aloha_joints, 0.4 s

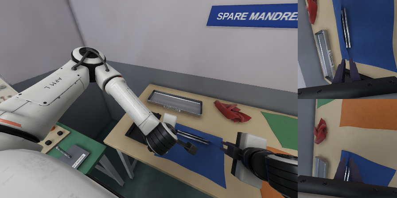R joints 108 46 -125 136 -139 69 13, 457 -175 905, 62 2 -79, -79 -3 -62, 14. L joints 99 20 -115 129 -136 86 30, 449 66 904, 67 2 -74, -74 -2 -67, 14. Torso joints 352. Base. Head 25 40. Camera 147 36 1331, 69 32 -64, 42 -91 0
[1.725, 0.344, -2.014, 2.244, -2.382, 1.500, 0.519, 0.11, 1.877, 0.798, -2.183, 2.378, -2.423, 1.208, 0.225, 0.11, 0.352, 0.000, 0.000, 0.000, 0.436, 0.697]

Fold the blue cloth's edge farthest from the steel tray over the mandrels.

[1.759, 0.358, -1.934, 2.129, -2.184, 1.406, 0.356, 0.11, 1.950, 0.820, -2.172, 2.368, -2.201, 1.170, 0.111, 0.16, 0.352, 0.000, 0.000, 0.000, 0.435, 0.697]
